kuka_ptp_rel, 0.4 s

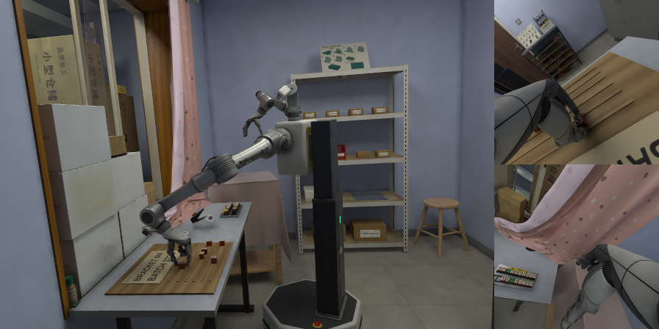R joints 87 90 -41 133 -85 93 -114, 407 -239 484, 0 0 -100, 100 0 0, 104, tips 9 -10 133, 25 112 135, 7 113 135, -11 113 131. L joints 21 80 -47 71 98 -98 -170, 332 720 32, 0 -1 -100, 94 33 0, 16, tips 15 -28 134, 16 -74 136, 7 -46 80, -11 -43 71. Torso joints 733. Base. Camera -474 1725 598, 43 -89 -14, -90 -42 -7

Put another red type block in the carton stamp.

L: GRIP(7.6)
L: SET_thumb({thumb_x 0.8, thumb_y -6.2, thumb_z 0.2})
L: SET_index({index_x 0.2, index_y 5.5, index_z 0.1})
